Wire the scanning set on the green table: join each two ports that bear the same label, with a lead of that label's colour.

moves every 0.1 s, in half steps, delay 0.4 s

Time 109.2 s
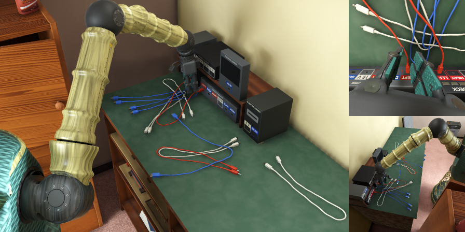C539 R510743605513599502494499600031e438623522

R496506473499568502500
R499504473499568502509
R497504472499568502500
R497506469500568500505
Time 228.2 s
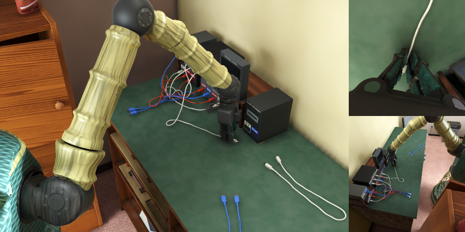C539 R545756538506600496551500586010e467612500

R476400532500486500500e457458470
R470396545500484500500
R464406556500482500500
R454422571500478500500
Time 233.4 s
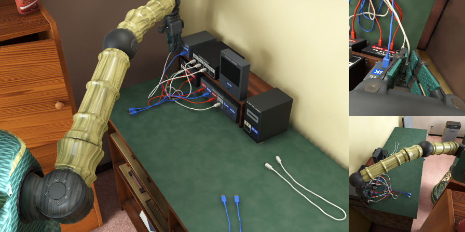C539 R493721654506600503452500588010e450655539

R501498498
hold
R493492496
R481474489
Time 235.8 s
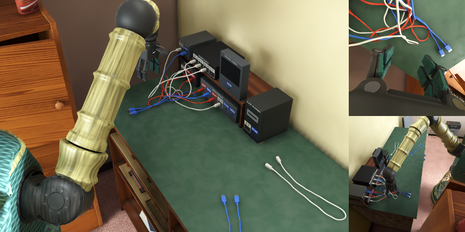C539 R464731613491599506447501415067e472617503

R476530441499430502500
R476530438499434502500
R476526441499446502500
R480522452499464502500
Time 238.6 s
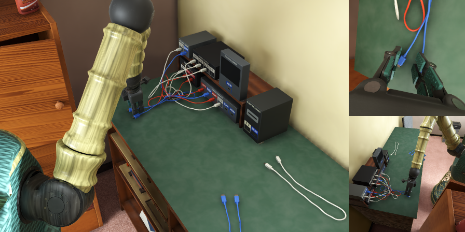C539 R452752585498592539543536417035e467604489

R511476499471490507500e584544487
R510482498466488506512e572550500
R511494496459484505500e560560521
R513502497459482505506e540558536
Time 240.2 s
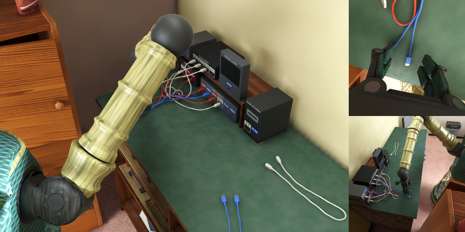C539 R457749581490599492559500420052e494624491

R500512500
hold
R498502499500500500476
hold
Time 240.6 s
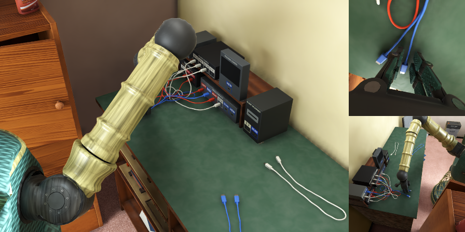C539 R459756581490599492564500423025e495627493

hold
hold
hold
R500502500
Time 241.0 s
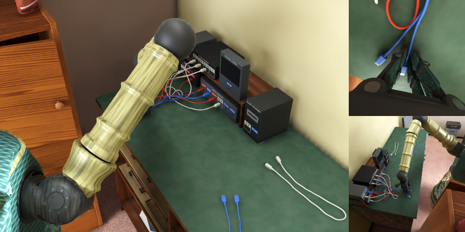C539 R459757581491599492564500423014e495627494

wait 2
R505478497500506500500
R512452495500516500500
R519428490500536500500
R526420488500556500500
R533424486500566500500
R540434484497570500500
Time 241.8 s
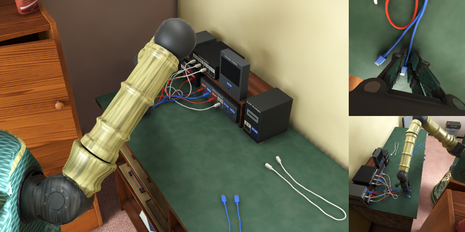C539 R459755581490599492563500422014e495626493

R546450479497570500500
R553464477500572500500
R556476476500572500500
R557484475498572499500
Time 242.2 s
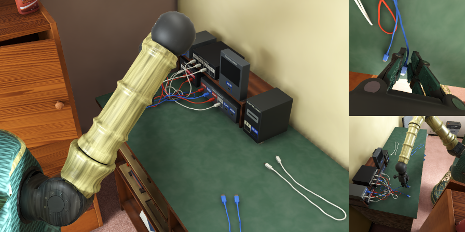C539 R465739579488599497529501404014e493616481

R557492475498572499500
R557494475500574500500
R557498475500574500500
R556500476498572499500
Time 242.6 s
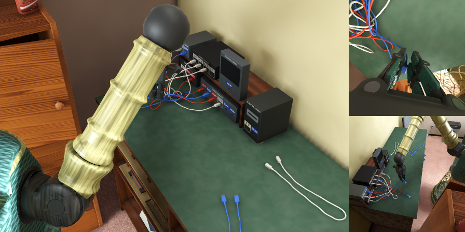C539 R479730573487599504467500405014e487605469

R556504476497572500500
R556506476498574499500
R557510475498574499500
R556514474498572499500
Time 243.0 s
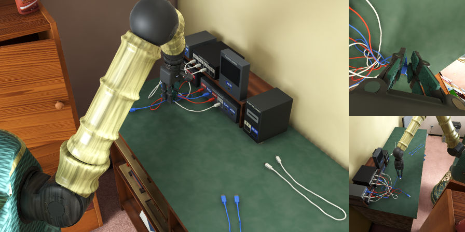C539 R492729567491599511421500438014e479598466

R557520475500572500500
R557524475500572500500
R559528476498572499500
R560530477498572499500
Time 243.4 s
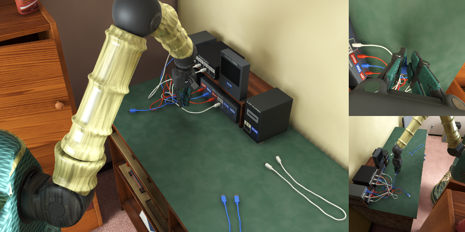C539 R503730563497599513401499483014e472596469

R564536486500572497500
R569542492500568497500
R566544508498562499500
R560542521498554499500
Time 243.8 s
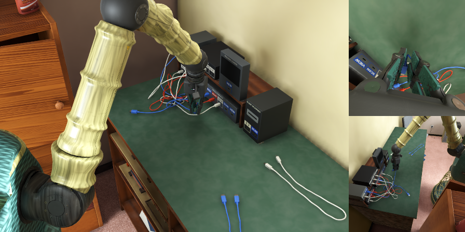C539 R516735557504599513408499538014e464596477

R549532522498532499500
R534520518501512498500
R518508507
R504500501
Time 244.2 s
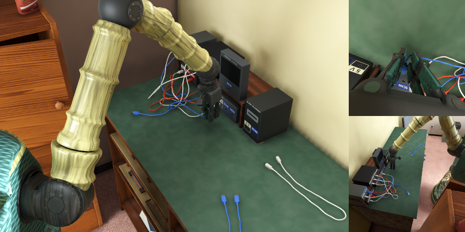C539 R531744556510599508440500580014e461603492

hold
hold
hold
hold
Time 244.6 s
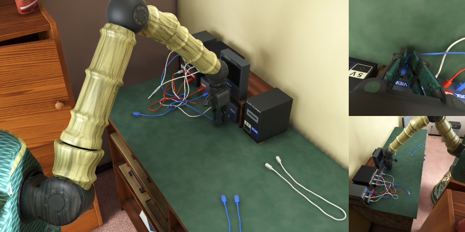C539 R539749560512599507452500588014e463610500

hold
hold
R502498501
R506498505
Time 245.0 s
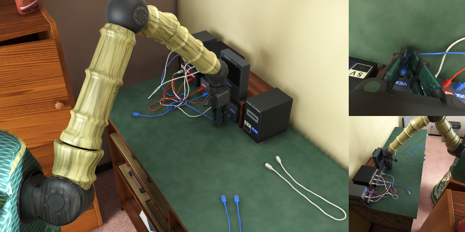C539 R539749560512599507452500588014e463610500

R508500506
R507500504
R507500504
R507498504
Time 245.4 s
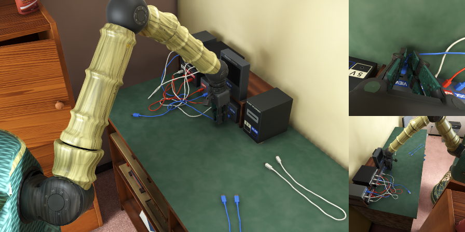C539 R539749560512599507452500588014e463611500

R509498505
R511500506
R512500507
R511500506
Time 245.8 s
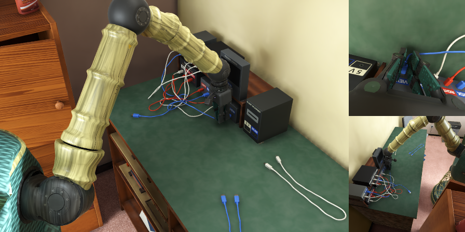C539 R541749561512599507452500588014e464611501

R500500500500500500500
hold
hold
hold
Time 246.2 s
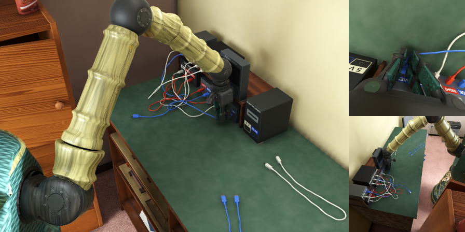C539 R542749562512599506452500588014e466612501

hold
hold
hold
hold
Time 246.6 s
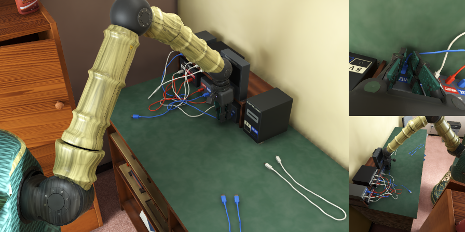C539 R542749562511599507452500588014e465612501

hold
hold
hold
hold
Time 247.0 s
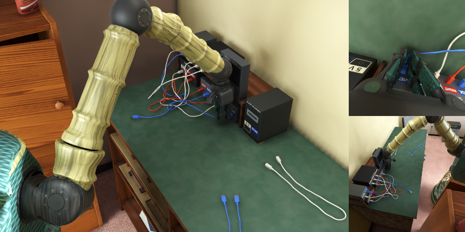C539 R542749562512599507452500588014e465612501

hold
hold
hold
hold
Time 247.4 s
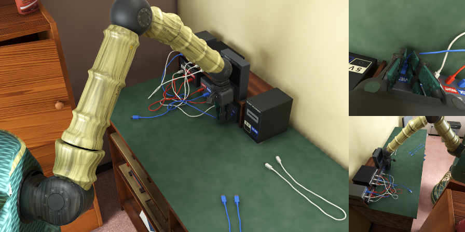C539 R542749562512599507452500588014e465612501

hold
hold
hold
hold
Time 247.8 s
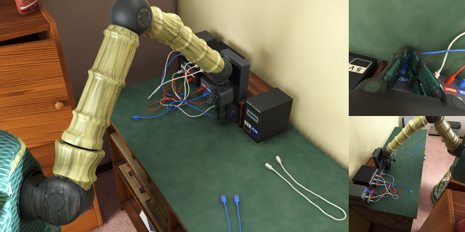C539 R542749562512599507452500588014e465612501

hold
R500500500498500499512
hold
hold
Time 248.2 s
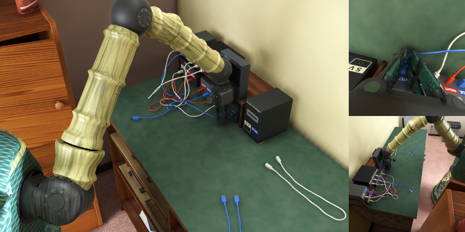C539 R542749562512599507452500588014e465612501

hold
R497494500
R487478494
R474462484501498498506
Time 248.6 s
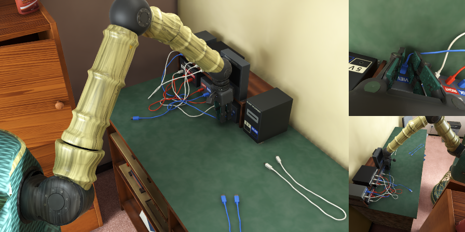C539 R542749562512599506452501588026e465612502

R460456470501492498500
R456460453500488500527
R472476430499482502500
R493490406499476502522
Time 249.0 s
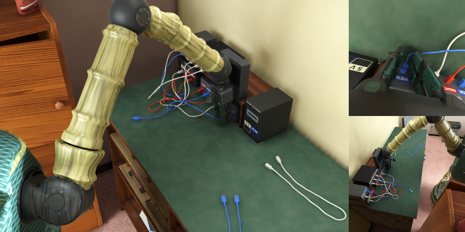C539 R542748562512599506452501588026e464611501

R507498391499472502500
R511498390500468500500
R511500390500466500500
R511500390499466502500
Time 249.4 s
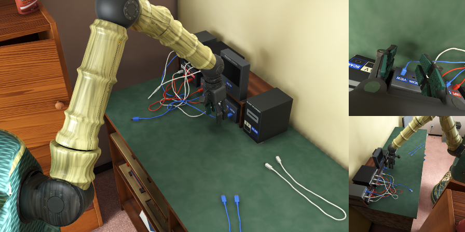C539 R534740551512599507444501583058e459601490

R512500388497464500500
R513500391497464500500
R511500392498464499500e517490418
R511500392498466499500e490486458
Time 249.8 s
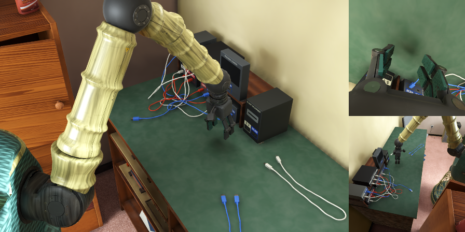C539 R536739527510599510426500567066e469593467

R511500392497466500500e475486490
R513500391497466500500e472488503
R514502389497470500500e478492505
R514504389498472499500e488494505
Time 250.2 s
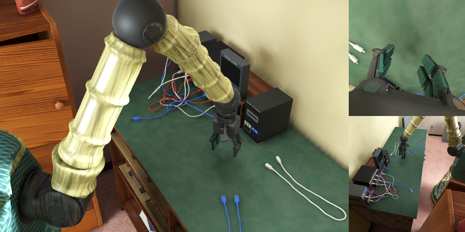C539 R539740502506599512410500544066e476590444

R513510397498476499500e499500504
R511516408497480500500e510504503
R509518430497486500500e513508503
R508514452498494499500e511506506
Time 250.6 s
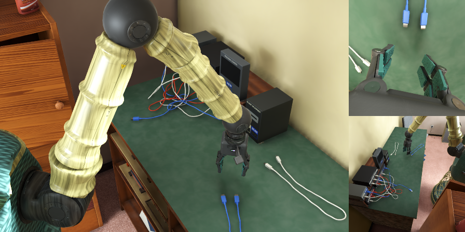C539 R541740478503599513402500520066e472588441

R502508476498498499500e506504508
hold
R500498500
hold
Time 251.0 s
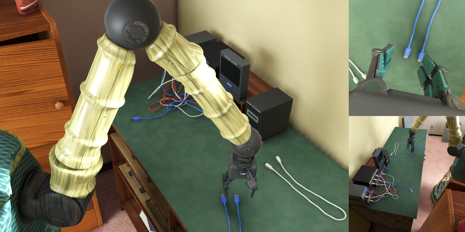C539 R544743458501599513400500505066e474588439

hold
R500500500
hold
hold
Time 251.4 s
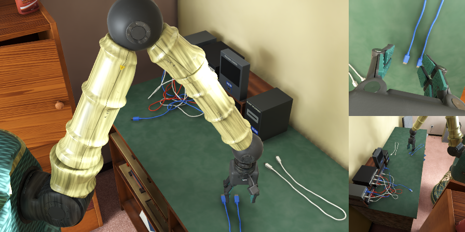C539 R544744455501599512400501504066e474589440

R499500502
hold
R500500500
hold
R497508500500500500460
